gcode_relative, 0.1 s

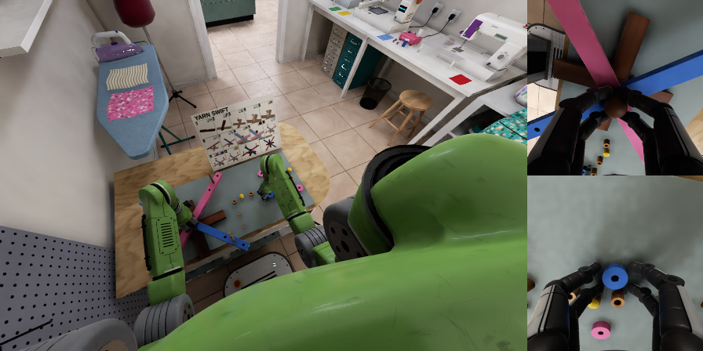R 416 -210 24, 1 0 -100, -18 98 0, 36, tips 18 -26 147, 18 26 146, -18 26 147, -18 -26 147. L 407 160 104, 0 -1 -100, 95 32 0, 8, tips 18 13 147, 18 -11 146, -18 -10 145, -18 10 146. Base. Camera 93 -28 818, 47 -21 -86, -42 -91 0

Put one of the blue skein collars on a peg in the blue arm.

T1 G91 G1 X0.0 Y0.0 Z0.0 A0.0 B0.0 C0.0 S30.3
T1 M100 (thumb) 0.0 4.1 0.0
T1 M100 (index) 0.0 -4.1 -0.7
T1 M100 (middle) 0.0 -4.1 0.0
T1 M100 (ring) 0.0 3.4 0.0
T2 G91 G1 X0.0 Y0.0 Z0.0 A0.0 B0.0 C0.0 S0.0
